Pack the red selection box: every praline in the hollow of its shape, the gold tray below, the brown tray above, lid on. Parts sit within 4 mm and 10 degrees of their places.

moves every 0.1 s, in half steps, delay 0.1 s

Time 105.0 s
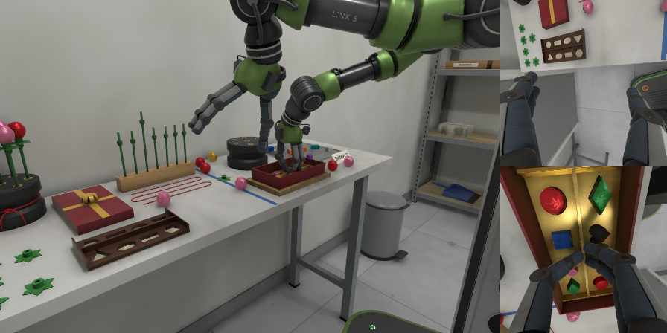C518 R526577471505600493565491424000t500492645i512508647m488508647e612482470 L488532391456590501578539549126t500575645i512426647m488426647e585483378

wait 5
Rt500507497i500493497m500494497
Rt500501500i500499500m500499500
Rt500498500i500502500m500502500
Rt500497500i500503500m500503500
Rt500496500i500504500m500504500
Rt500496500i500504500m500504500
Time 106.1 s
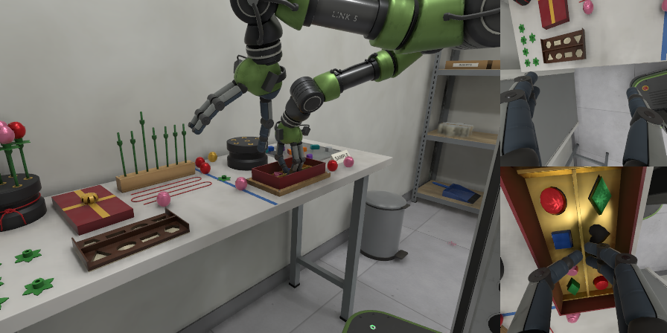C518 R526578471505600493565492424003t500490645i512510647m488510647e612482470 L488532391456590501578539549126t500575645i512426647m488426647e585483378

Rt500496500
hold
Rt500497500
hold
R502494500
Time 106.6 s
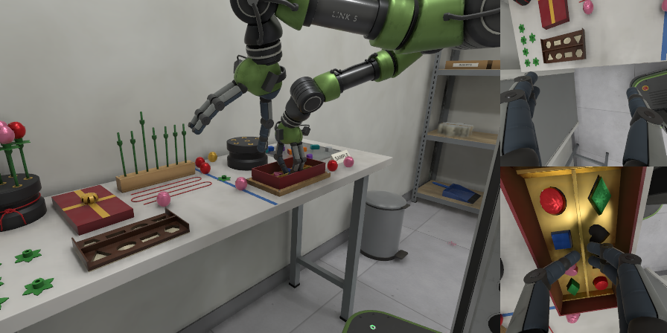C518 R526578471505600493565492424011t500486644i512513647m488514647e612482470 L488532391456590501578539549126t500575645i512426647m488426647e585483378

R502480500
R502468500t500500501i500501500
R502458500
R502454502
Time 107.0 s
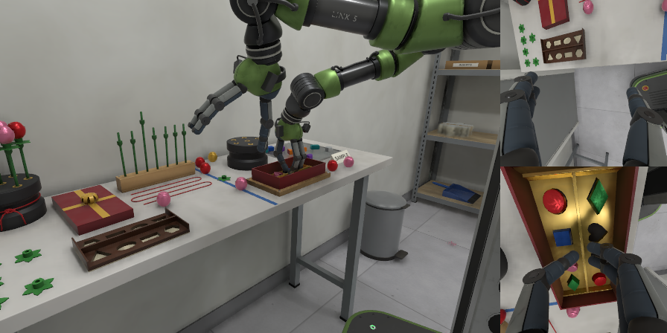C518 R526573471505600493565492424012t500485645i512514647m488514647e614483471 L488532391456590501578539549126t500575645i512426647m488426647e585483378

R502454500
R502456500
R502462500
R502472500
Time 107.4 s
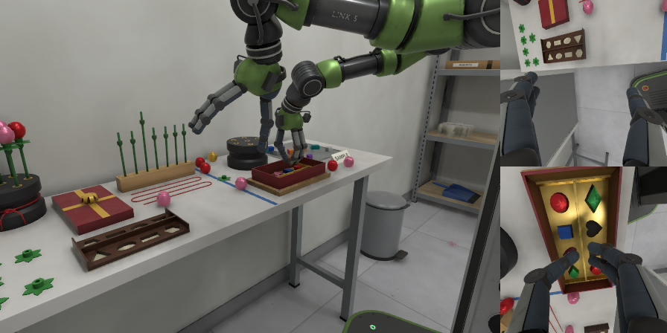C518 R526567471505600493565492424012t500485645i512514647m488514647e616483471 L488532391456590501578539549126t500575645i512426647m488426647e585483378

hold
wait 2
R502498502
L502504500
Re502514500 L502512500e500512500
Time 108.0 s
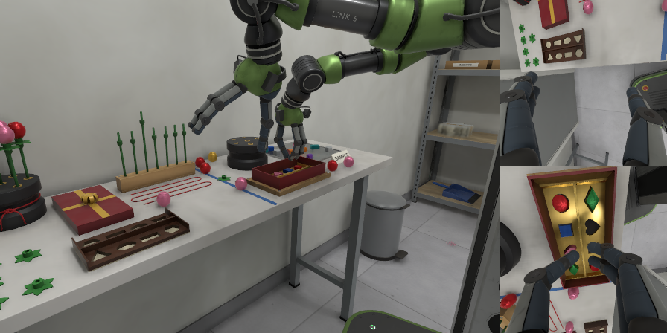C518 R526564471505600493565492424012t500485645i512514647m488514647e617483471 L488532391456590501578539549126t500575645i512426647m488426647e585483378

R502498500e504526501 L502522500e500524500
Re508538501 L502532500e500536500
Re508542501 L502538500e500542500
Re508546501 L502542500e500546500
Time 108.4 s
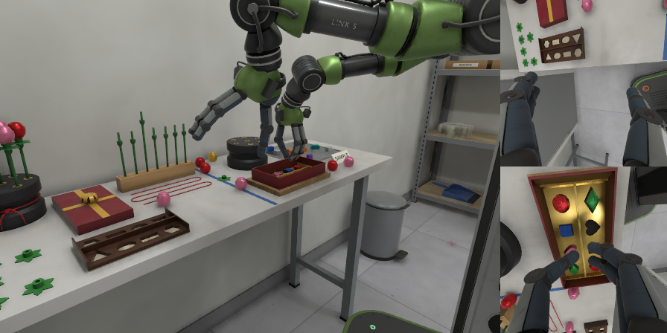C518 R526564471505600493565491424012t500485645i512514647m488514647e618487471 L488536391456590501578539549126t500575645i512426647m488426647e585486378

Re506546501 L502542500e500546500
Re504544501 L502540500e500544500
Re504538499 L502534502e500538500
R502500500e502530500 L502528502e500530500
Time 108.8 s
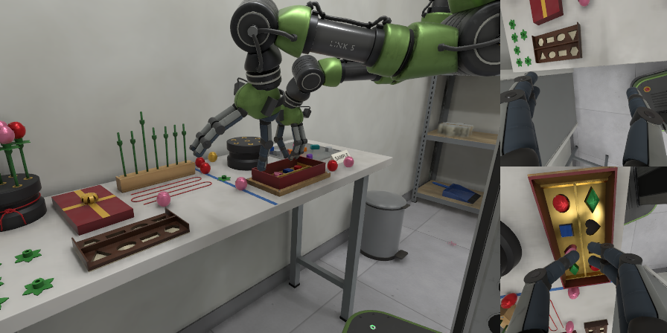C518 R526564471505600493565492424012t500485645i512514647m488514647e619495471 L488543391456590501578539549126t500575645i512426647m488426647e585494378

Re500520500 L502518500e500520500
L502508500
hold
hold
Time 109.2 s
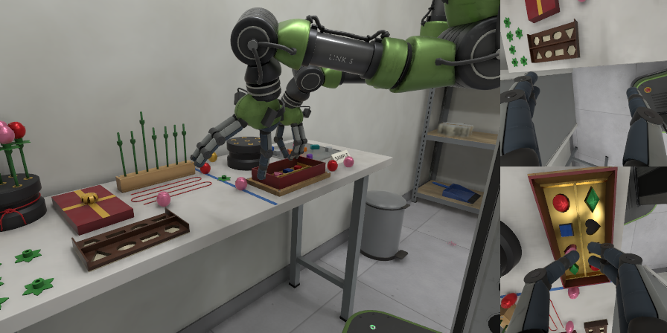C518 R526564471505600493565492424012t500485645i512514647m488514647e620499471 L488547391456590501578539549126t500575645i512426647m488426647e585498378

R503484508t500497501i500503500m500504500
R501466520500502500500t500493501i500507500m500507500
R495456553502508500500t500493500
R492458584502512500500
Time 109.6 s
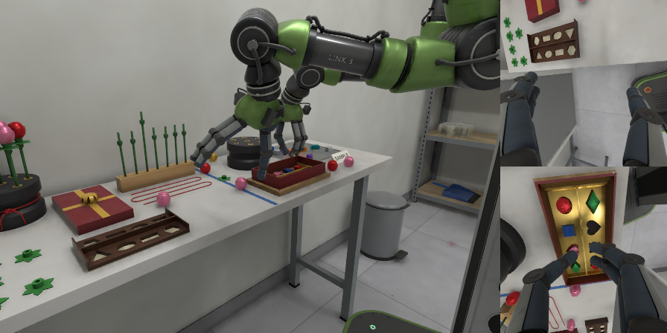C518 R526561473505600493564492424020t500481646i512518647m488518647e620499472 L488547392456590501578539549126t500575645i512426647m488426647e585498378

R487470613502516500500
R488484629502518500500
R485494635502520502500
R485498637504520501500
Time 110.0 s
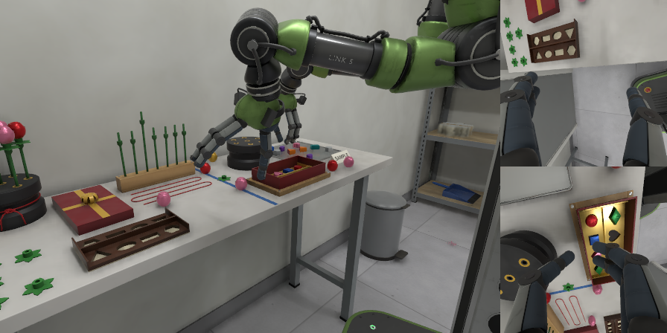C518 R523556492504600493557492418026t500478645i512521647m488521647e618498473 L488547392456590501578538549126t500575645i512426647m488426647e585498378

R487500637504520501500
R487498637504518501500
R487498637504518501500
R487498637504520501500
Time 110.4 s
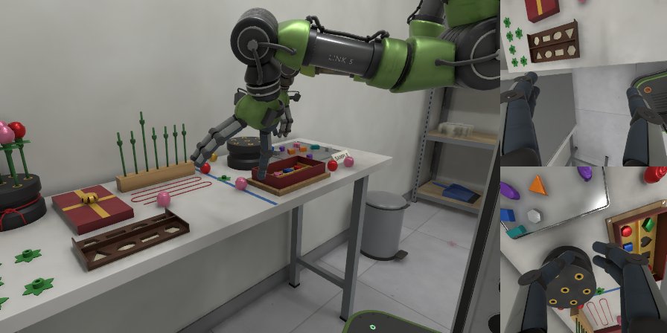C518 R521556519503600494546493411026t500478645i512521647m488521647e609497479 L488547392456590501578539549126t500575645i512426647m488426647e585498378

R485500637504520501500
R486504633502520502500
R487520623502516502500
R491538608502514502500
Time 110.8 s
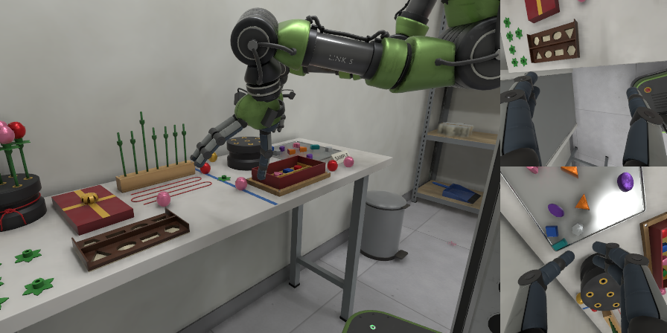C518 R519557540502600495536494407026t500478645i512521647m488521647e602494486 L488547392456590501578539549126t500575645i512426647m488426647e585498378

R493560582504512501500
R498572555
R498566527502504500500
R501552510
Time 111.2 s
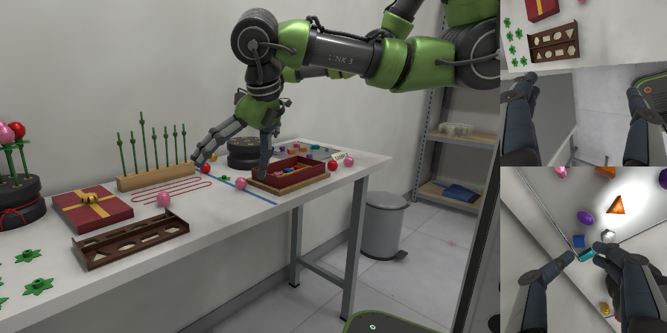C518 R517567554502600496530495405026t500478645i512521647m488521647e594490494 L488547392456590501578539549126t500575645i512426647m488426647e585498378

R500528502
hold
hold
hold
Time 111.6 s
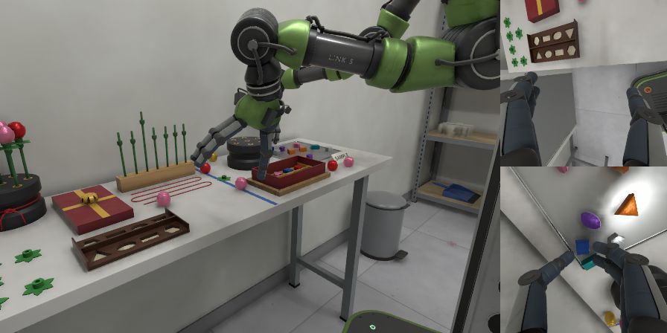C518 R517572555502600496530496405026t500478645i512521647m488521647e591488496 L488547392456590501578539549126t500575645i512426647m488426647e585498378

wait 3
R502510498500502502500t500501500i500499500
R502520498
R502528498
R500526500500502500500
